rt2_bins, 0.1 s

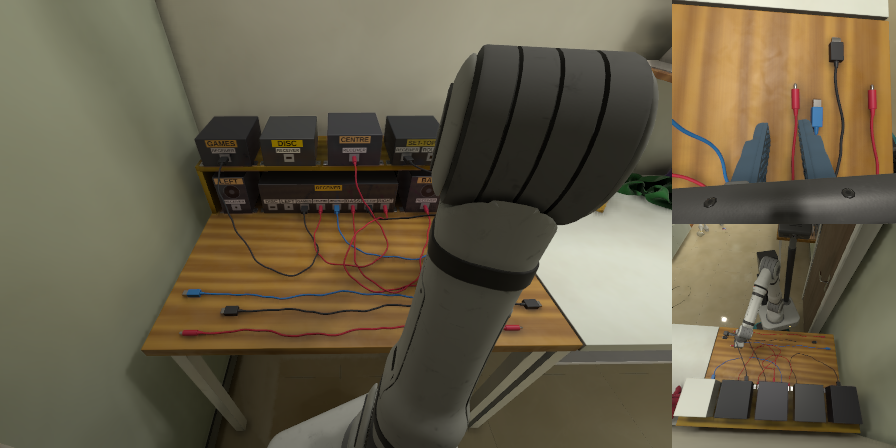R 314 -355 906, -23 -40 -89, -96 25 14, 25. Base. Head -21 41. Camera 3 119 1359, 70 -27 -66, -36 -93 0

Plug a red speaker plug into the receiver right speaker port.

0 130 129 128 129 127 130 198 128 128 128 128 128
